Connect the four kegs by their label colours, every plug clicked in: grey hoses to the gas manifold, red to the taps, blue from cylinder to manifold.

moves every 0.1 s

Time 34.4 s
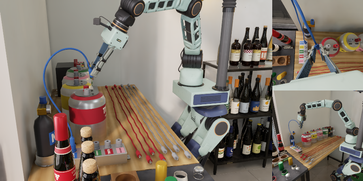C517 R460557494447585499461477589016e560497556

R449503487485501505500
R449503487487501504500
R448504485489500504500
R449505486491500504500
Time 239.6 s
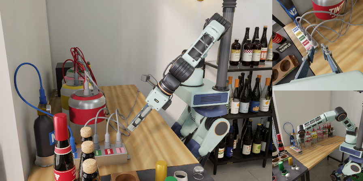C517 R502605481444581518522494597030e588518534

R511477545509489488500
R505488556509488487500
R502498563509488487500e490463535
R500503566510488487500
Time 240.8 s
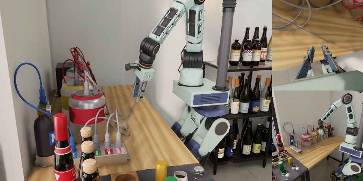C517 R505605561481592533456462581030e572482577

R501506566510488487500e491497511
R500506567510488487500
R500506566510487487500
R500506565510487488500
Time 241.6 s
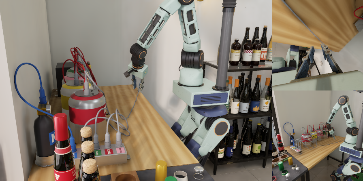C517 R506611623501583556414472543030e559483583

R501506566510487488500e475512488
R500506565510487488500e471515486
R501507566510487488500e467518488
R501507565510487488500
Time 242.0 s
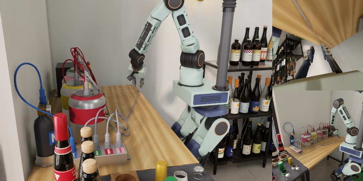C517 R506614652504574567404485522030e546488579

R501507564510487488500
R500511557509489489500
R500516548508491491500
R500520533505493495500
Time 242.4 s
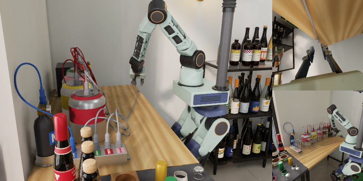C517 R507620676505565576400499507030e527503573

R500523520503496498500
R499519509
R498514504
hold
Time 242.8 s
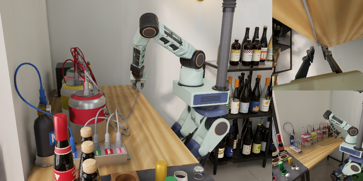C517 R507627680503563577400500504030e517519566

R499502500
hold
hold
R500502509
R501504519500501500500
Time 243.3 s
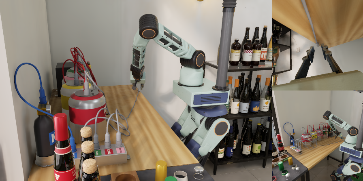C517 R507628681503563577400500504030e516521566

R501506525
R501508527499501500497
R501511521500501500500
R501514512
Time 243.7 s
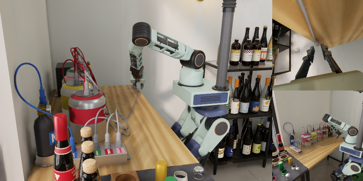C517 R507631692505564577400500506027e508531570

R500513504
R500510501
R500505500
R500503499499500500473
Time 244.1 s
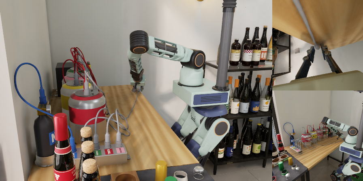C517 R507635693505563578400500506027e506539568

hold
hold
hold
hold
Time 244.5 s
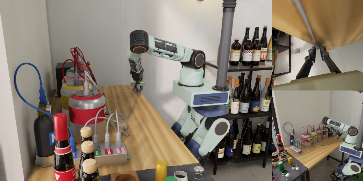C517 R508635693505563577400500507016e506538568

hold
hold
hold
R499497499
R498490499
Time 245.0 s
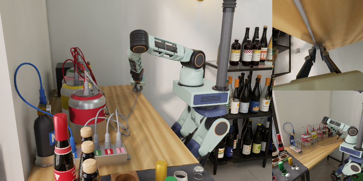C517 R507635693505564577400500506016e506537569

R497477496499501501500
R495469490497502502500
R490468482495504504500e537422535
R487469475494506506500e544431534
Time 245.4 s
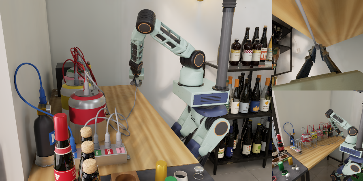C517 R505623688505567574401497509016e516511579

R484470467492508508500e550439535
R479467459489509510500e556445536
R475465452487511511500
R474464449486512512500
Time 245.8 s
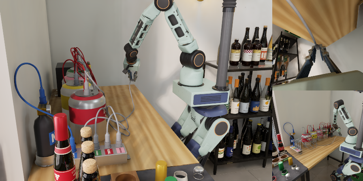C517 R496608670503578562404485524016e540487594

R474465450486512512500
R474465449486511513500
R475466450486511513500
R475466450486511512500
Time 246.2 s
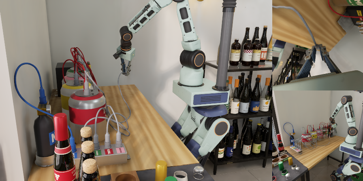C517 R485593648496590544414475544016e558479602

R475467450486512512500
R476467450486512512500
R477467451486511513500
R477467451486511513500
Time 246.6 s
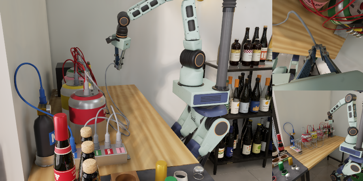C517 R476579629487595529426472562016e566477606

R477468451486511513500
R477469452486511512500
R476472455485511512500
R471478464485511513500
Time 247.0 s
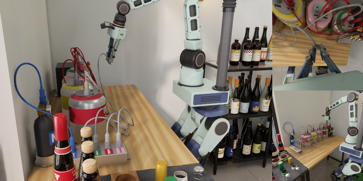C517 R465564605471595510446475580016e570476607

R464485473486511513500
R458494484486511513500
R453501492486511513500
R450504497486511513500
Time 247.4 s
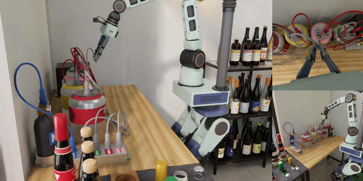C517 R448560596454589497465485593016e565477604

R451506497487511513500
R457507498489510512500
R464509499491508510500
R475510500494505507500e484506493
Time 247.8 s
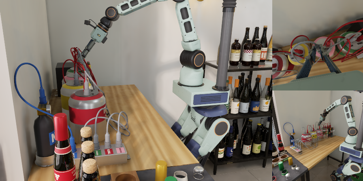C517 R428563595440579490481498598016e554480600

R486510500497502504500
R494508500
R498505501
R499502500
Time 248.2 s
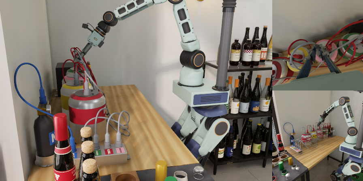C517 R424566595437577489483500599016e551482598

hold
hold
hold
R501506501
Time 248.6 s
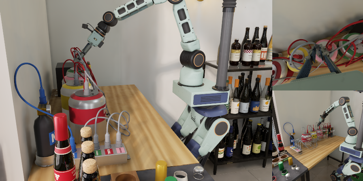C517 R424567595437577489483500599016e550482598

R501512501
R501514501
R501514501499500499500
R500512500
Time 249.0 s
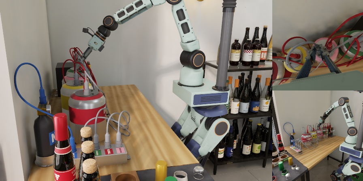C517 R424572595437577489483501599016e549482598

R500511500
R501514500501500498500
R501521500501500495500
R502525501501500494500
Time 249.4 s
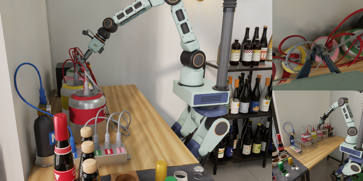C517 R424575595438577489483501599016e547483598

R502530501501500493500
R503529501
hold
hold
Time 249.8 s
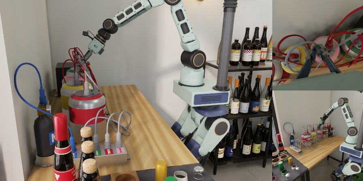C517 R424576595437577489483501599016e546483598

R502514500501500496500
R501503500501500499514
R501500501501500500500
hold
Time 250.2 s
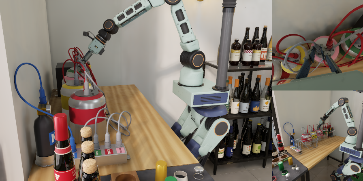C517 R425576595437577489483500599029e547483599

hold
hold
R503498500
R508495501500500500510
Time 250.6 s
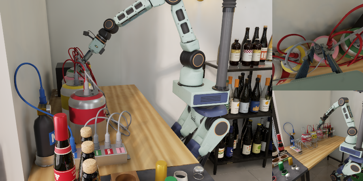C517 R426576595437577489483500599030e548483599

R516491503
R523489504500500500532
R531485505
R537484506500500499535
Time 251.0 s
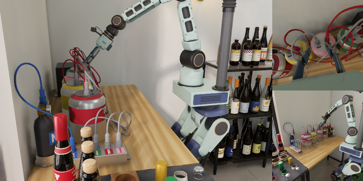C517 R437570597437577489483500599065e558479602

R542484508
R545484508500500500538
R546484508
R544485507
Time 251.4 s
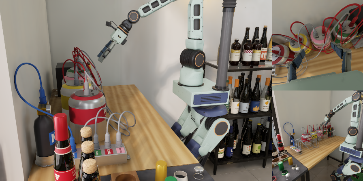C517 R457563601436576489483500599107e579476614

R527491505
Re509502510
hold
R507498501500500499503e506501509
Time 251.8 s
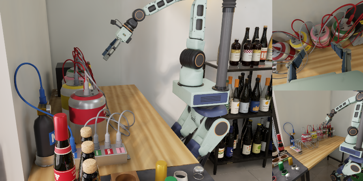C517 R461562601437577489483500599107e587476620

R523492504e524504516
R530490504
R523492504
R512496502
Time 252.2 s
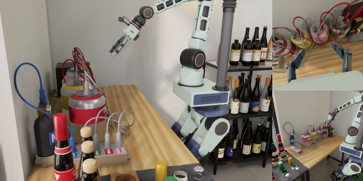C517 R472558603437577489483500599110e598479626

hold
hold
R500500499
hold
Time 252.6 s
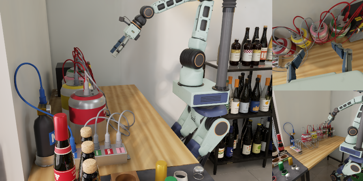C517 R472558603437577489483500599110e599479627

R500500500
hold
hold
hold
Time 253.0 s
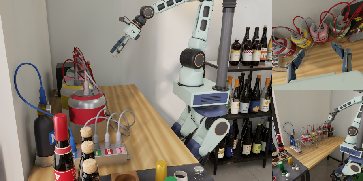C517 R472558603437577489483500599110e599479627

hold
hold
hold
hold
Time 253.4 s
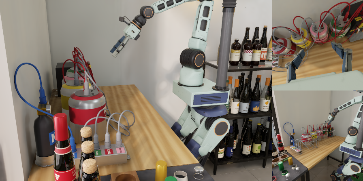C517 R472558603437577489483500599110e599479627

done
